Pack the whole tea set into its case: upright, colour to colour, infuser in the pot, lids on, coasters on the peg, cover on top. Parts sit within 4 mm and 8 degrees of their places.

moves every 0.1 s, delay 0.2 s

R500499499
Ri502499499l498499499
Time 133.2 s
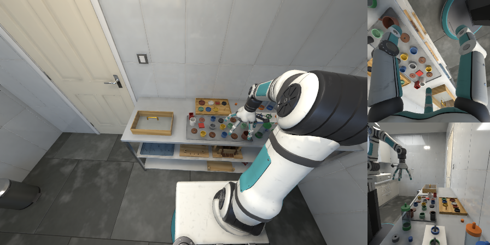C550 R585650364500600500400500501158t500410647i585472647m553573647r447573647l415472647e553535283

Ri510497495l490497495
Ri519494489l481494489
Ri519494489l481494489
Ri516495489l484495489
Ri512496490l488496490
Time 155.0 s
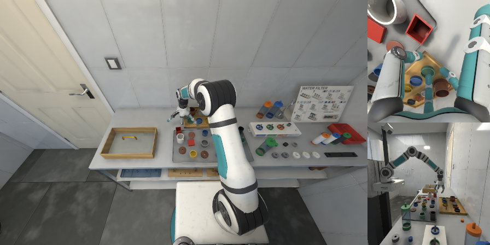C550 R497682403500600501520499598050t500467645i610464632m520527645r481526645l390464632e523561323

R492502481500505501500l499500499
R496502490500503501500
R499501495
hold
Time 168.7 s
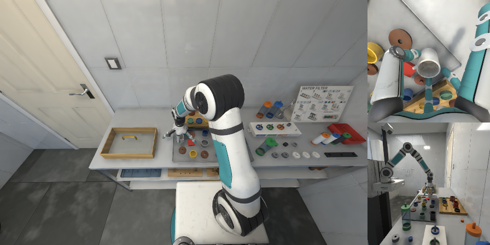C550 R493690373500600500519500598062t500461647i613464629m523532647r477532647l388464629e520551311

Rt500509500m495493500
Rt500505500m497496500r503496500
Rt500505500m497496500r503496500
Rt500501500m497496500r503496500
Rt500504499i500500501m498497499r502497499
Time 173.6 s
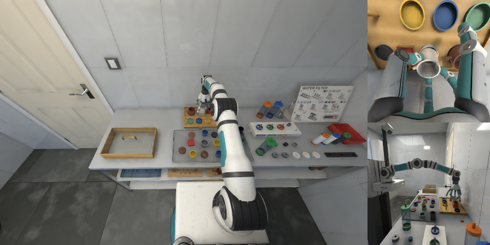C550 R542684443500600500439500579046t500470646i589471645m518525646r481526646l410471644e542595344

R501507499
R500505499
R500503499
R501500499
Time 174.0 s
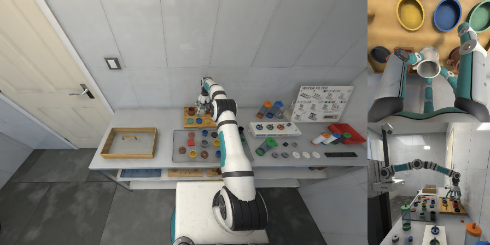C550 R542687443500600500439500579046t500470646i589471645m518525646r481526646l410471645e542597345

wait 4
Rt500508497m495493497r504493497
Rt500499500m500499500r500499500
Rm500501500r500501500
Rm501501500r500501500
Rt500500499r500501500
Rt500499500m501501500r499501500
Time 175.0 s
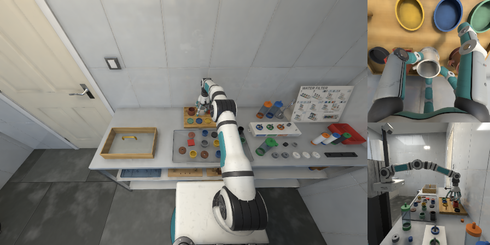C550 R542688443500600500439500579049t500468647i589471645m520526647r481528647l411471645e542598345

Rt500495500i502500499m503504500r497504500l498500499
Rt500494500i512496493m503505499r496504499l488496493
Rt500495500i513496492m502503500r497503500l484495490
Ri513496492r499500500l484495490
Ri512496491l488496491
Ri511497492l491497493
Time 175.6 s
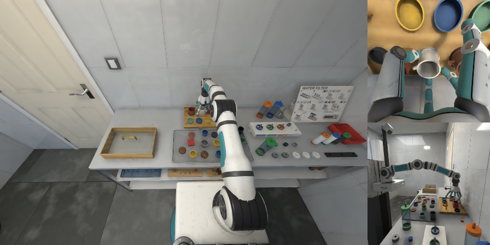C550 R542688443500600500439500579059t500463646i597468641m522530646r477531646l403468641e542598345

Ri509497493l494498494
Rl496499496
R501493498
R501483498
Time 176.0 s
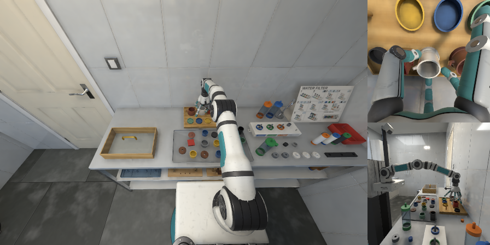C550 R542688443500600500439500579060t500462646i611464631m522531647r478531647l390464631e542598345

R507478494500501500500i501500499
R517482486500503500500
R529488478500505500500
R537492472500507501500i502499498
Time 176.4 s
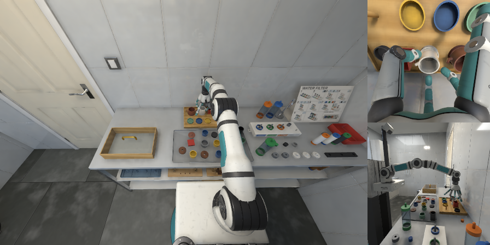C550 R543683442500600500439500579060t500462646i612464630m522531647r478531647l388464629e543593343

R541494469500507501500t500503500i502499498m498497500r502497500l499500500
R541496468500507500500t500502499m498498499r502498499
R541497468500507499500t500507498i499500501m496494498r504494498l502501502
R541498468499507500500t500501500i500500499m499499500r501499500l501500501
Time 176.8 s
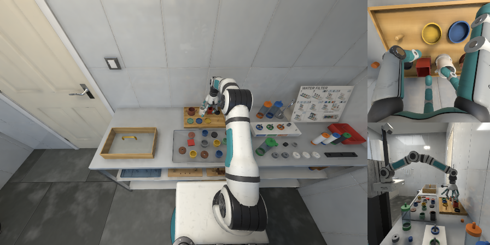C550 R557680431500600500447499585059t500462646i612464630m522530647r478530647l387464629e549578337

R542498468499507500500t500503500i499500500m498498500r502498500l501500501
R542499468500507500500t500507498i498501502m496494498r504495498l504501504
R541499468500507500500t500499500i503499498m500500501r500501500l500500499
R541500468500508500500t500498501m501502501r499502501
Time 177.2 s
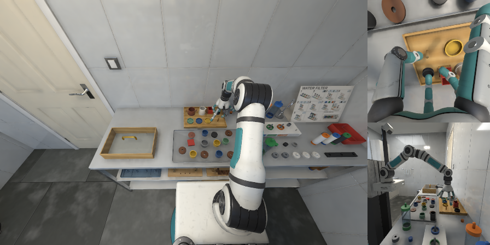C550 R574679417500600500456500590051t500466646i610464632m520527646r480527646l387464629e557567329

R541502468499508499500t500495502l497499497
R541503468499507499500
R539504469500507500500m501501500
R537505471500506500500
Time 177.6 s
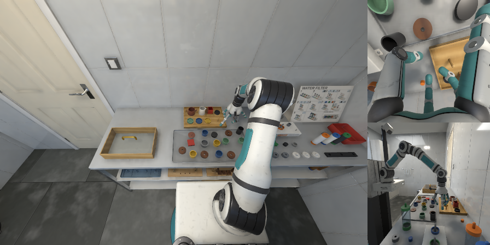C550 R592680404500600500467500594050t500466646i611464631m519527647r481527646l388464630e564561322

R530505477500505500500
R519505484
R510505491500502499500
R505504496
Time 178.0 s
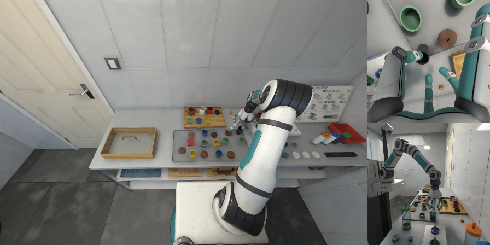C550 R607682392499600501476499597052t500466646i611464630m520528647r480528647l387463629e571559317

R502502498
hold
hold
R499499499
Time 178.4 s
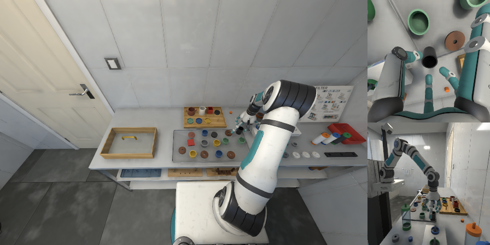C550 R610684389500600500477500597052t500466646i611464630m520528647r480528647l387463629e573559317

hold
hold
hold
R499499499
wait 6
R499504499
R499510500
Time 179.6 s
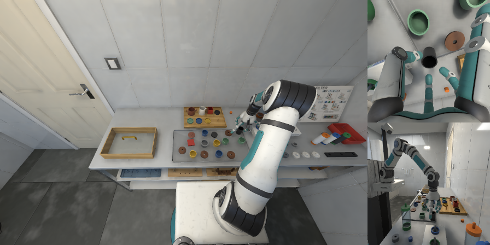C550 R610684389500600500477500597052t500466646i611464630m520528647r480528647l387463629e573559317

R499513500
R499512499
R500510499
R500506499
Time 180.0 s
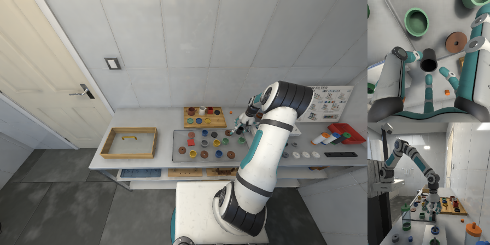C550 R610688389500600500477500597052t500466646i611464630m520528647r480528647l387463629e573561318

R500502499
hold
Rt500501500m499499500r501498500
Rt500505500m497496500r503496500
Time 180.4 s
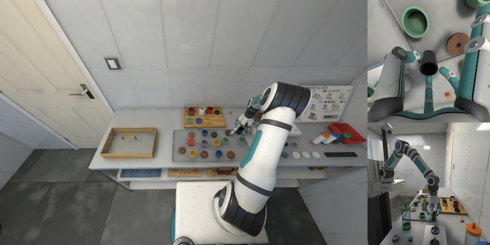C550 R610691389500600500477500597052t500466646i611464630m520528647r480528647l387463629e574563320

Rt500508500m495493500r505493500
Rt500510500m497496500r503496500
Rt500504500m497496500r503496500
Rt500500499m499499500r501499500
Rt500505497i500500499m496494497r504494497l502501502
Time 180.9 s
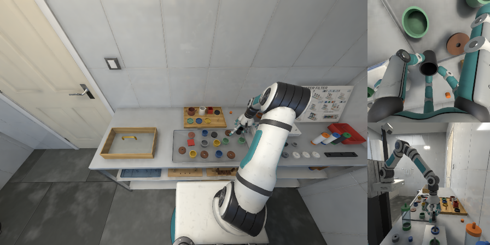C550 R610691389500600500477500597039t500473647i611464630m517523647r484523647l387463629e574563320

Rt500512494i497501502m493490494r507490494l506502505
Rt500516493i494502505m491488493r509487493
Ri494502505l506502505
Rt500515493i496502503m492490495r508489494l506502505
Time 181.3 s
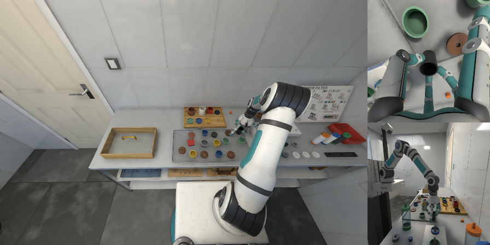C550 R610691389500600500477500597036t500473646i608465634m515521646r485521646l390465632e574563320

Ri497501502l506502505
R500498499l506502504
R499489501l506502504
R496481505r507488494l507502504
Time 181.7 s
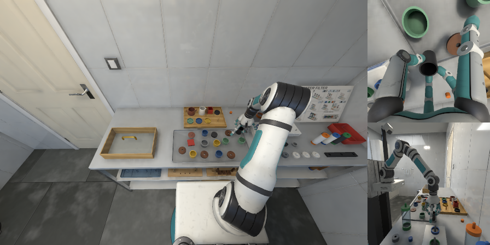C550 R610691389500600500477500597036t500474646i598468641m515521646r485522646l397467637e574563320

R487480518500501500500i503499498l507502504
R479485531l507502504
R474491539499501500500l507502504
R473493541500502500500
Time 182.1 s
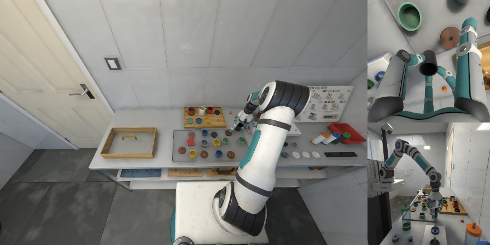C550 R606684395500600500478500598036t500474646i597469642m515521646r485521646l404469642e572561320

R472495542
R472496542501501501500
R472497542500501501500
R473498542500502500500
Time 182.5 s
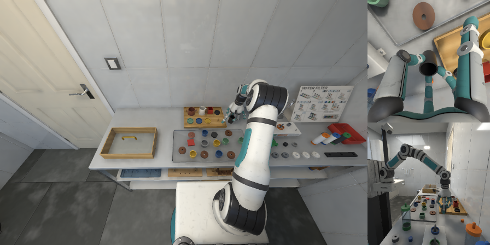C550 R595682414500600500480500598036t500474646i598468641m515521646r484521646l410471645e567569328

R473499541
R475499538501501500500
R479499532501501500500
R484499524501501500500
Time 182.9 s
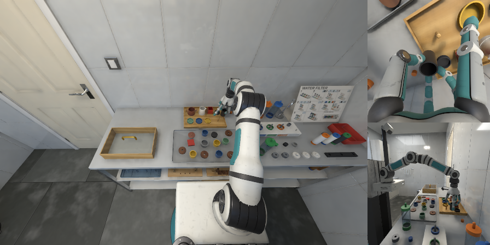C550 R583682432500600499482501598036t500474646i598468641m515521646r484521646l410471645e562583337

R490499515
R494499508
R497498504
R499498502
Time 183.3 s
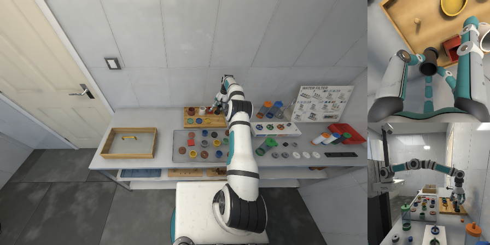C550 R577682442500600500483501599036t500474646i598468641m515521646r484521646l410471645e559597343

hold
hold
hold
hold
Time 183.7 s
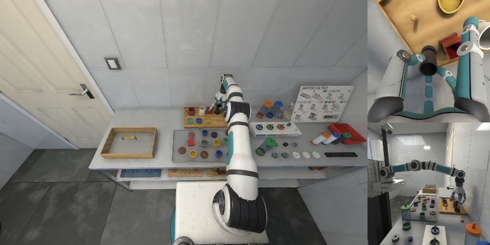C550 R576682443500600500483500599036t500474646i598468641m515521646r484521646l410471645e558601344

hold
hold
R501499498
hold
R501499498
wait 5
R499502499
R499505500
R499506500
R500505499
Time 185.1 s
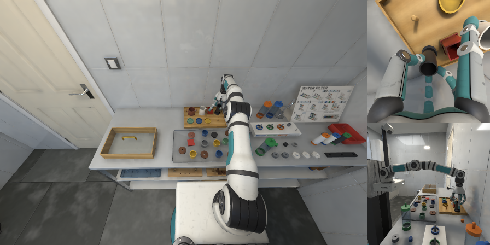C550 R576682443500600500483500599036t500474646i598468641m515521646r484521646l410471645e558601344

R500506498
R501509498
R500509498
R500507499
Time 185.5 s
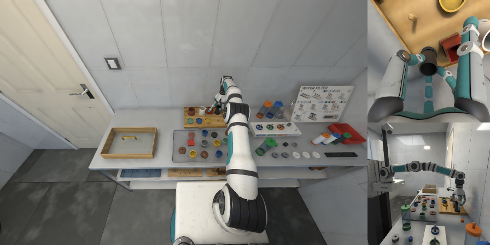C550 R576685443500600500483500599036t500474646i598468641m515521646r484521646l410471645e558603344

R500504499
R501503499
hold
R500499498
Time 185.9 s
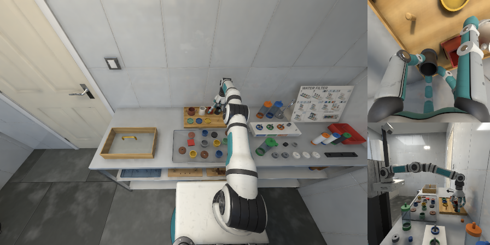C550 R576689443500600500483500599036t500474646i598468641m515521646r484521646l410471645e558605345

hold
hold
Rt500511495i501500499m495492497r506491496l501500500
Rt500504499m498497499r502497499l501500500
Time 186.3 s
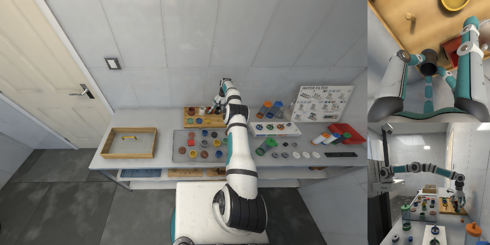C550 R576689443500600500483500599036t500474646i598468641m515521646r484521646l410471645e559605345

Rt500499500i501500500m500501500r500501500l499500500
Rl499500500
Rm500501500r499501500
Rt500499500m501501500
Rt500497500i500500501m502502500r498502500
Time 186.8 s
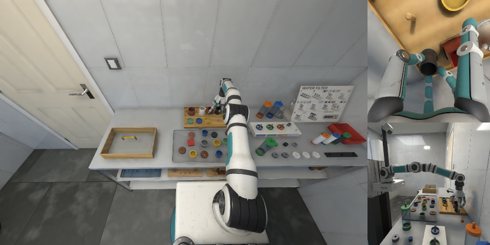C550 R576689443500600500483500599039t500472646i597469642m516522646r484523647l410471645e559605345

Rt500496499m503503499r498503499
Rt500497500i501500500l499500499
Ri507497495m502502500r498502500l488496493
Rt500499501i509497493m501502501l484495490
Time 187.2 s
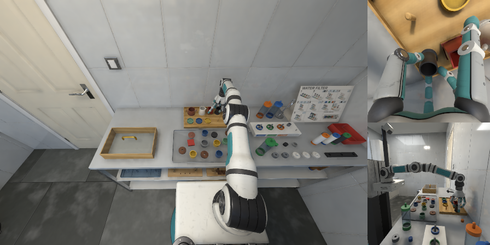C550 R576689443500600500483500599045t500469646i598468641m518524646r482525646l410471645e558605345

Ri507497495l482494488
Rt500499500i507498494
Ri507498494l492497493
R500497499t500498500i506498494m501501500r499502500
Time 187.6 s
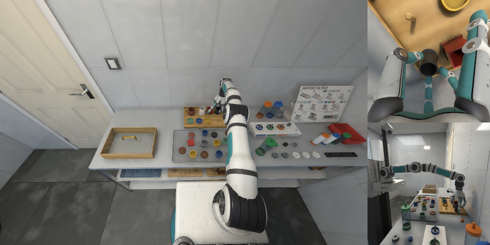C550 R576689443500600500483500599049t500468647i606465635m519527647r481526646l394466635e558605345

R501488498t500495500i506498494m503504500r497504500
R501479497l497499497
R504479491i502499498
R507487482500501500500
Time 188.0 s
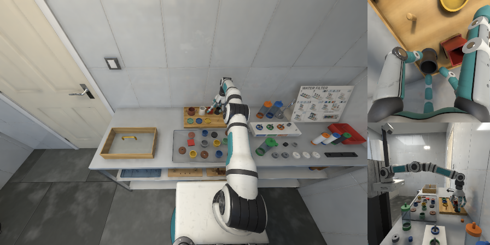C550 R576686443500600500483500599054t500464646i609464632m520528647r479528646l390464632e558604344

R511491475
R513494468500502500500i504499496l497499497
R516496461
R518497456500502500500
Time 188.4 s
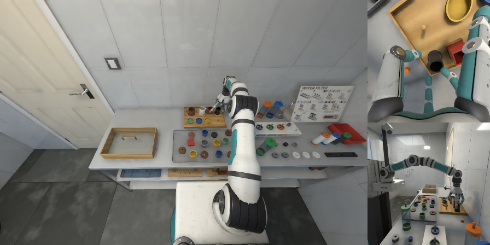C550 R580681435500600500484500599059t500462646i609464633m522531647r478530646l389464631e560589340

R520498453i503499498
R521500451499502500500
R521501450499502500500i504499496
R521502450499502500500i502499498
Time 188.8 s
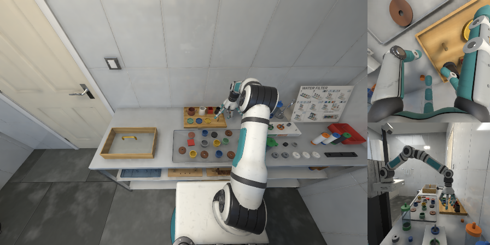C550 R587680416500600501487499599059t500462646i610464632m522531647r478530646l389464631e562571331

R521503450500502500500
R521504450500502500500
R521505450499503500500
R521507451
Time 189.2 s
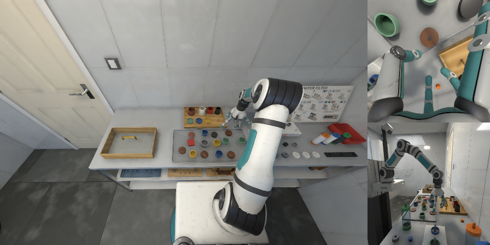C550 R596682395500600501490499600059t500462646i613463629m522531647r478530646l389464631e566559320

R520509454499502500500
R518511459
R512511470500501500500
R507510482500501500500
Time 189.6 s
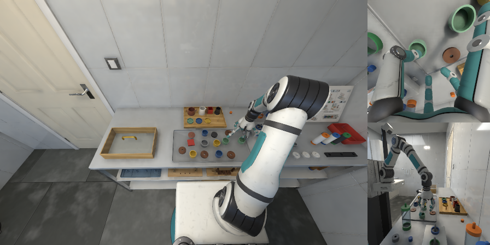C550 R605686374500600500494500600059t500462646i613463629m522531647r478530646l389464631e569552311

R503507492
R501505496
hold
hold
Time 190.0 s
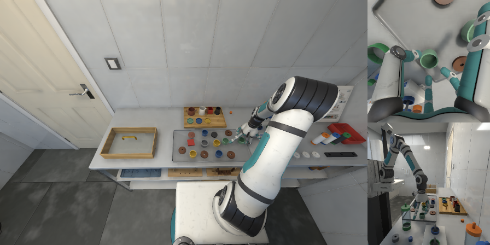C550 R607690368500600500495500600059t500462646i613463629m522531647r478530646l389464631e572552308

hold
R500499500
hold
R500499500
R500499500
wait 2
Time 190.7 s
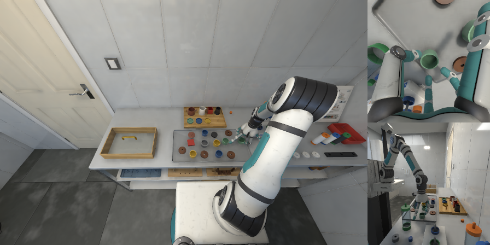C550 R607690368500600500495500600059t500462646i613463629m522531647r478530646l389464631e572552309

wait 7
R498505499
R498510499
R498512499
R499512499
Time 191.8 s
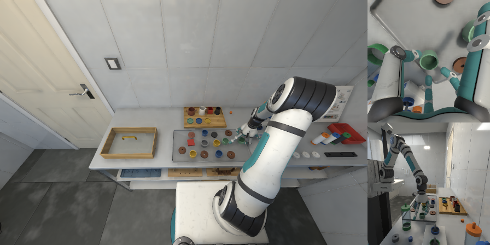C550 R607692368500600500495500600059t500462646i613463629m522531647r478530646l389464631e572552309

R500509499
R500506499
hold
hold
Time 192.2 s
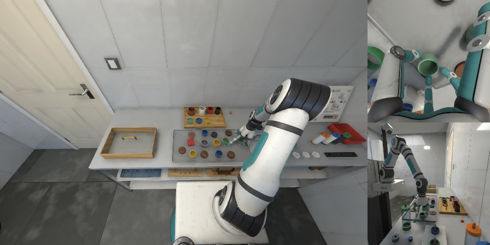C550 R607696368500600500495500600059t500462646i613463629m522531647r478530646l389464631e574555312

R500499499t500501500m499498500r501499500l498500498
Rt500505500m497495500r503497500
Rt500508500m495493500r505494500
Rt500510500m497496500r506492500l498499498
Rt500505500m497496500r503496500
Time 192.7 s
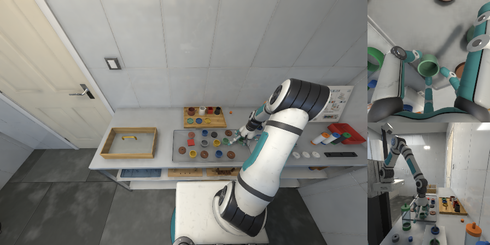C550 R607697368500600500495500600054t500465646i613463629m521528647r479529646l389464631e574555312

Rt500501500m499498500r500499500
Rt500505497i498501502m496495497r503496497l499500499
Rt500512494i495502504m493491495r506491495l502501502
Rt500516492i494502505m491488493r509488493l506502505
Ri494502505r508489495l507502506
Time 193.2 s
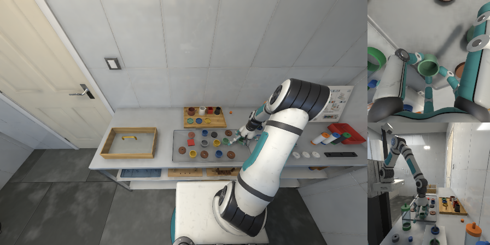C550 R607697368500600500495500600044t500470646i612463630m518524646r482525646l389464631e574555312

Ri494502505r508489495l507502506
Ri494502505l506502505
R499497499i494502504
R496489501i494502504m492489495l503501502
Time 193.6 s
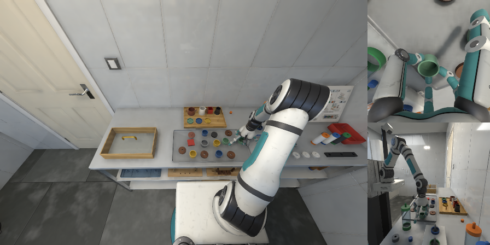C550 R607697368500600500495500600042t500471646i605466636m517524646r482524646l396466637e574556312

R491482504i494502504
R478481511500501500500i493502504
R466484518500502500500i493502504
R458488522500502500500
